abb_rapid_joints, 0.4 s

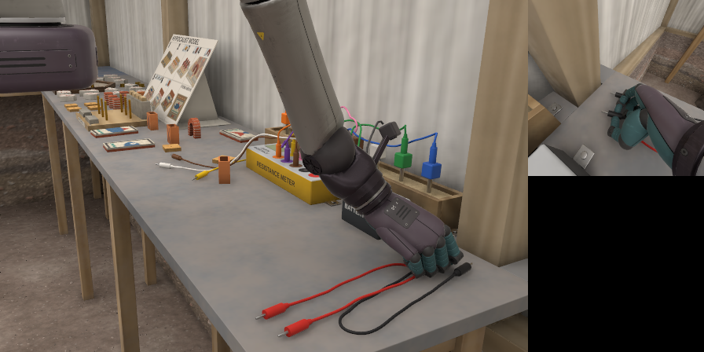R joints 55 83 26 86 19 -37 3, 562 -328 -5, 48 12 -87, 25 -97 0, 0, tips 18 35 105, 20 56 107, 7 44 72, -10 40 64, -21 40 58. Torso joints 868. Base. Camera 28 -824 352, 43 85 -31, 89 -45 1
MoveAbsJ [54.9,82.9,26.1,86.3,19.4,-36.6,2.5], vmax, fine, tool0;
g_MoveTo 0.3;
Set_thumb [18.2,34.7,105.3];
Set_index [19.8,56.0,106.6];
Set_middle [6.5,43.9,72.1];
Set_ring [-9.8,40.2,64.2];
Set_little [-21.0,39.5,58.4];
Set_torso [868.0];
Set_base [0.0,0.0,0.0];

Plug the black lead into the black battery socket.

MoveAbsJ [54.3,80.4,25.6,87.8,21.8,-36.1,1.6], vmax, fine, tool0;
g_MoveTo 0.0;
Set_thumb [20.1,54.2,93.4];
Set_index [23.0,38.5,94.7];
Set_middle [6.5,43.9,68.1];
Set_ring [-9.8,40.1,59.5];
Set_little [-20.0,39.5,55.4];
Set_base [-0.1,0.0,0.0];
